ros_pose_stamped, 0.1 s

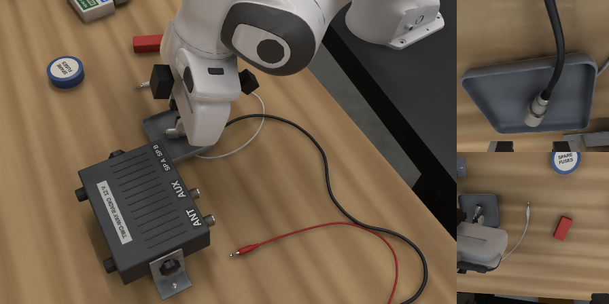R 608 -322 287, 9 9 -99, 9 -99 -9, 80. L 593 -160 60, 30 -3 -96, 9 100 0, 27. Camera 714 293 619, -24 -52 -82, -92 38 3
right_pose: {position: {x: 0.6080, y: -0.3219, z: 0.2875}, orientation: {x: -0.997, y: -0.043, z: -0.049, w: 0.045}}
right_gripper: {position: 0.0800}
left_pose: {position: {x: 0.5928, y: -0.1596, z: 0.0603}, orientation: {x: 0.045, y: 0.988, z: -0.007, w: 0.150}}
left_gripper: {position: 0.0271}

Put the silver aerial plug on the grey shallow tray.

left_pose: {position: {x: 0.5757, y: -0.1594, z: 0.0991}, orientation: {x: 0.044, y: 0.984, z: -0.008, w: 0.171}}
left_gripper: {position: 0.0671}
